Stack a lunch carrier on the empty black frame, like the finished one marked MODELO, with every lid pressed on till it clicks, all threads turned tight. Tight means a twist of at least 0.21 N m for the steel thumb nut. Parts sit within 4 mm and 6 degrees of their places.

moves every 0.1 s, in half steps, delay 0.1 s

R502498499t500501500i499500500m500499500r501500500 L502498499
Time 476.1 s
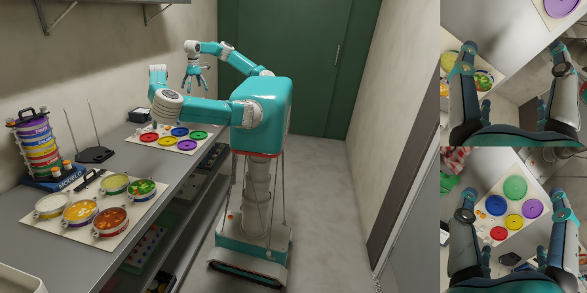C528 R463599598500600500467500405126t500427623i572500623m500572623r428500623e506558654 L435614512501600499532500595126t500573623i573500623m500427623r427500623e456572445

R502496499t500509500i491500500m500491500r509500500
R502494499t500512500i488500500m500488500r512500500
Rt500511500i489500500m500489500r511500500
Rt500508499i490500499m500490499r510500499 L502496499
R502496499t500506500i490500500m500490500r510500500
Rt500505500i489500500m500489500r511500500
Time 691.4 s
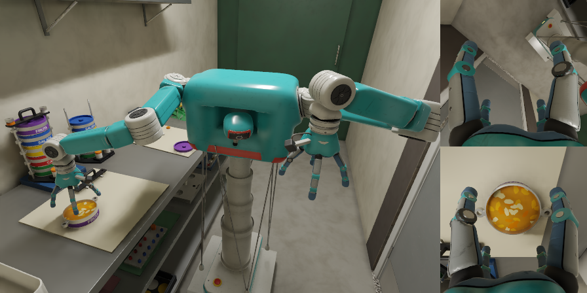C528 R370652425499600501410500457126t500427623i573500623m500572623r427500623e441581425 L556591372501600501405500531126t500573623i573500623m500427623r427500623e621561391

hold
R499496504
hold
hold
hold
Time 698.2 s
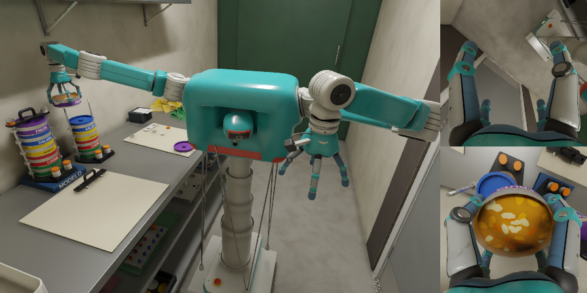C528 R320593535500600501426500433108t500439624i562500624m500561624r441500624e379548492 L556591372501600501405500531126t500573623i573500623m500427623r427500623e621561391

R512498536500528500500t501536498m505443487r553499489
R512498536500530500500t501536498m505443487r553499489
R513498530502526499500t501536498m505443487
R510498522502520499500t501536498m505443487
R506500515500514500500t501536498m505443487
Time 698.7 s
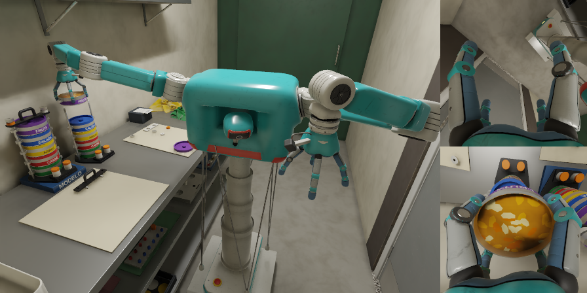C528 R323594543500600502411501455108t500439624i562500624m500561624r441500624e378549496 L556591372501600501405500531126t500573623i573500623m500427623r427500623e621561391

R504504513500510500500t501536498m505443487
R503514512500508500500t501536498m505443487r552499489
R504528507t501536498i442499489m505443488r552499490
R502534501t501536498m505443488r552499490
R500528500t501536498m505443488r552499490e499506496
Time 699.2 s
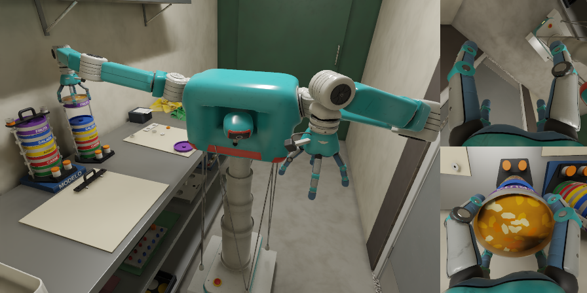C528 R324601545500600501409501459108t500439624i562500624m500561624r441500624e377552496 L556591372501600501405500531126t500573623i573500623m500427623r427500623e621561391

R501520502t501536498m505443488r552499490e499504498
R502516501t501536498m505443488r552499490e499502498
R502510501t501536498m505443487r552499490
R500502500t501536498m505443487r552499490
Rt501536498m505443487r552499490
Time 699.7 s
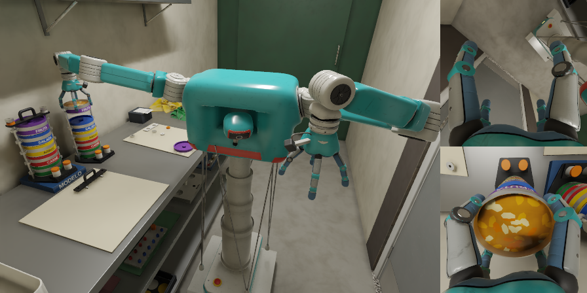C528 R324605545500600502409501458108t500439624i562500624m500561624r441500624e377552495 L556591372501600501405500531126t500573623i573500623m500427623r427500623e621561391

Rt501536498m506443487
Rt501536498m506443487
R502504501t501535498m506443487r551499490
R502522501t501535498m506443487r551499490
R500534500t501535498m506443487r551499490
R500538500t501535498i442499488m506443487r551499490
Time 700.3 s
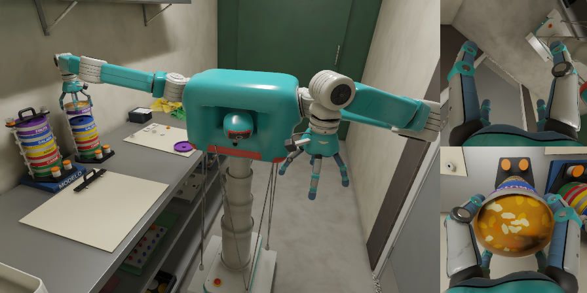C528 R324610545500600502409501459108t500439624i562500624m500561624r441500624e377554495 L556591372501600501405500531126t500573623i573500623m500427623r427500623e621561391

R501532502t501535498i442499488m506443487r551499490
R502524501t501535498i442499488m506443487
R502514501t501535498m506443487
Rt501535498m506443487
Rt501535498i442499488m506443487
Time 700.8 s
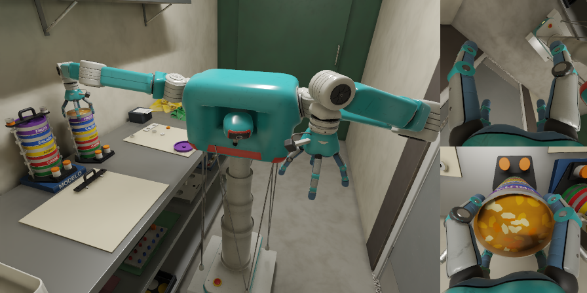C528 R324617545500600502409501458108t500439624i562500624m500561624r441500624e376557494 L556591372501600501405500531126t500573623i573500623m500427623r427500623e621561391

Rt501535498i442499488m506443487
Rt501535498i442499488m506443487
R500498500t501518502i469500501m503469500r527500500
R500498500500500500500t500500501i500500501m500500501r500500501
Rt500499500i501500500m500501500r499500500
Rt500498500i502500500m500502500r498500500
Rt500497500i503500500m500503500r497500500
Rt500492500i507500500m500507500r492500500
Rt500490499i507500500m500509500r489500500
Rt500494499r492500499
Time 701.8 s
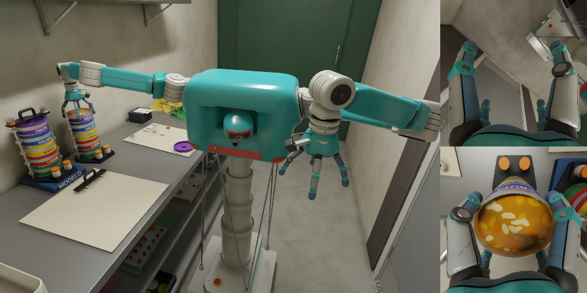C528 R324617545500600502409501458126t500429624i571500623m500570623r431500624e376557494 L556591372501600501405500531126t500573623i573500623m500427623r427500623e621561391

Rm500503500
hold
R501494502
R501488502
R501472502t500509500i491500500m500491500r508500500
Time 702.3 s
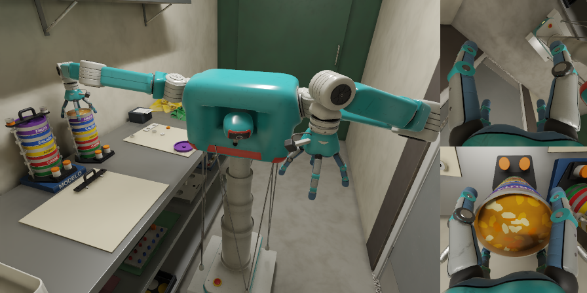C528 R324616545500600502409501458126t500427623i573500623m500573623r428500623e376556494 L556591372501600501405500531126t500573623i573500623m500427623r427500623e621561391

R501452502t500513500i488500500m500488500r512500500
R502436501t500512500r512500500
R504424501t500509500i491500499m500490499r511500500
R511428501t500506500i490500499m500490499r511500500
R521442502t500505500i489500500m500489500r511500500
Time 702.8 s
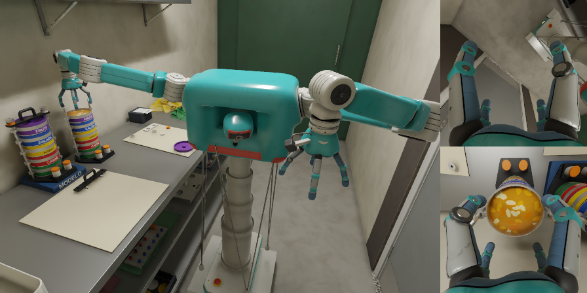C528 R325598545500600502409501459098t500443623i556500623m500555623r446500623e377551495 L556591372501600501405500531126t500573623i573500623m500427623r427500623e621561391

R541462505t500505500i489500500m500488500r511500500e511476474
R563480509t500506500i488500500m500488500r511500500
R585492513t500507500i488500500m500488500r512500500
R600496515t500508500i488500500m500488500r512500500
R606498515t500508500i488500500m500488500r512500500
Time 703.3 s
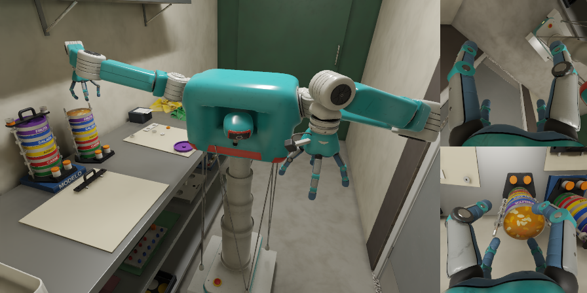C528 R343594547500600501409500458075t500452623i541500623m500541623r460500623e381547484 L556591372501600501405500531126t500573623i573500623m500427623r427500623e621561391

R608502515t500508500i488500500m500488500r512500500
R608510515t500511500i488500500m500488500r513500500
R606520515499502498500t500512500i489500500m500493500r506500500
R604530516499508498500t500512500i494500500m500495500r506500500
R600540515499516498500t500513500i496500500m500496500
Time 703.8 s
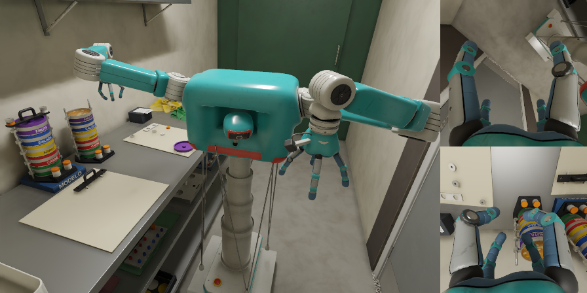C528 R373599550500600501408500461046t500467623i526500624m500527623r473500624e383545478 L556591372501600501405500531126t500573623i573500623m500427623r427500623e621561391

R594550515500522500500t500508497i487500495m500487495r514500495
R591560513500522500500t500503500i499500500m500498500r502500500
R587564513499522498500t500507497i490500496m500490496r510500496
R585564513499522498500t500516494i481500490m500481491r518500490
R585566513500522500500t500501500i499500500m500499500r500500499
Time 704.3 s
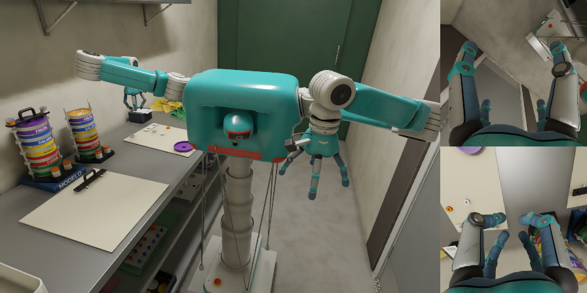C528 R397615553500600500402500480021t500480621i515500620m500515620r486500620e381547484 L556591372501600501405500531126t500573623i573500623m500427623r427500623e621561391

R587566513500522500500t500496503i509500504m500509504r491500504
R585566513499522498500m500514506
R585566513499522498500t500496502i510500503
R584564511500520500500r496500501
R584564511500520500500
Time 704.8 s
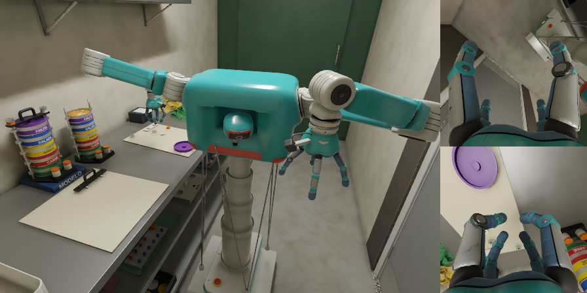C528 R423636556500600500400500502033t500476623i523500623m500523623r477500623e378548507 L556591372501600501405500531126t500573623i573500623m500427623r427500623e621561391

R584566511500522500500
R585566513500522500500
R582562512500520500500
R576556512499518498500
R560546508501516498500
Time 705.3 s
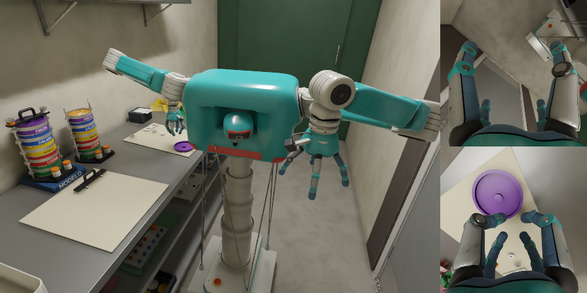C528 R445653559500600499402500521033t500476623i524500623m500523623r476500623e387555541 L556591372501600501405500531126t500573623i573500623m500427623r427500623e621561391

R541532505502510499500
R524516504500506500500
hold
R501500502
hold
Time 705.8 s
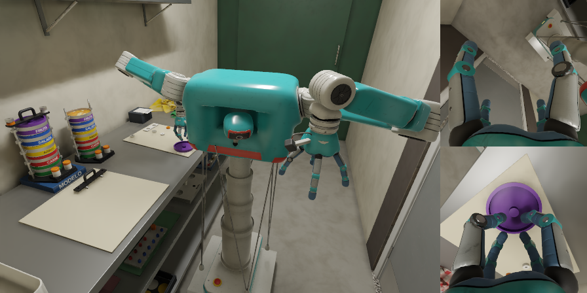C528 R449657559500600500403500525033t500476623i524500623m500523623r476500623e392558550 L556591372501600501405500531126t500573623i573500623m500427623r427500623e621561391

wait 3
R500498500
hold
hold
R502514499
R502530499
R500542500
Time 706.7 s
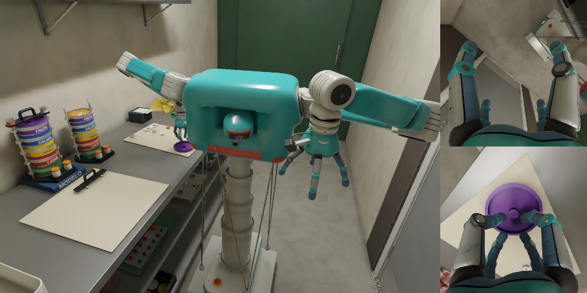C528 R449660559500600500403500525033t500476623i524500623m500523623r476500623e394560552 L556591372501600501405500531126t500573623i573500623m500427623r427500623e621561391

R500548500
R499542498
R500528500
R501514502
hold
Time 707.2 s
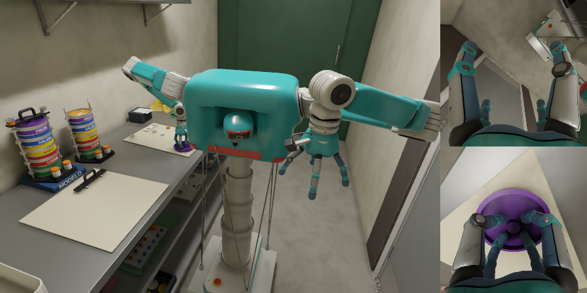C528 R449669559500600500403500525033t500477623i524500623m500523623r477500623e397565556 L556591372501600501405500531126t500573623i573500623m500427623r427500623e621561391

Rt500504500i496500500m500496500r504500500
Rt500512500i489500500m500488500r512500500
Ri489500500
Rt500506500i495500500m500495500r505500500
Rt500513492i480500489m500480489r519500489
Rt500524482i466500473m500466473r533500473
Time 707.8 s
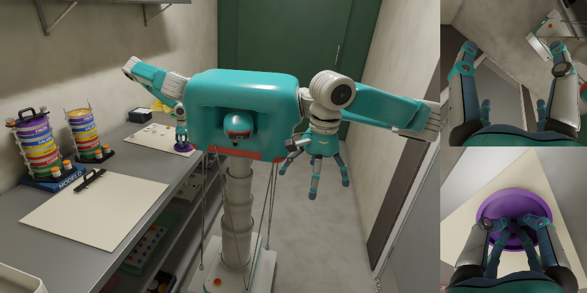C528 R449669559500600500403500525018t500485624i517500624m500516624r485500624e397565556 L556591372501600501405500531126t500573623i573500623m500427623r427500623e621561391

Rt500531474i459500460m500459460r540500461
Rt500529476i460500462m500460462r539500463
Ri461500463r538500464
Rt500528477m500461463
hold
R500496500
R500482500
R498462501
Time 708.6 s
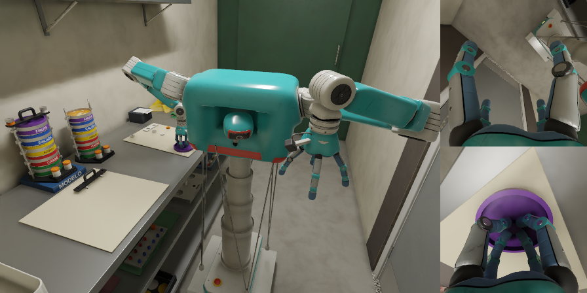C528 R449668559500600499403500525014t500487622i514500622m500514622r487500622e396564556 L556591372501600500405500531126t500573623i573500623m500427623r427500623e621561391

R494438502
R484422502500498500500
R464422504500492500500
R446426507500486500500
R430430510500482500500
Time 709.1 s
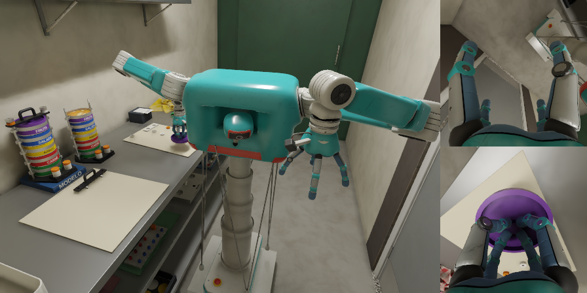C528 R443652560500600500402500521014t500487622i514500622m500514622r487500622e386554539 L556591372501600500405500531126t500573623i573500623m500427623r427500623e621561391

R419434509500482500500
R415436510500480500500
R416436512498480501500
R416436512499480502500
R416436512501480502500
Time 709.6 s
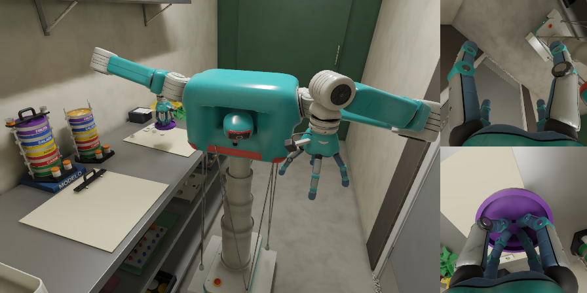C528 R419632563501600500400501501014t500487621i514500622m500514622r487500622e378548511 L556591372501600500405500531126t500573623i573500623m500427623r427500623e621561391

R416436512500480500500
R416436512500480500500
R416436512500482500500
R416436512500482500500
R416436512501480502500
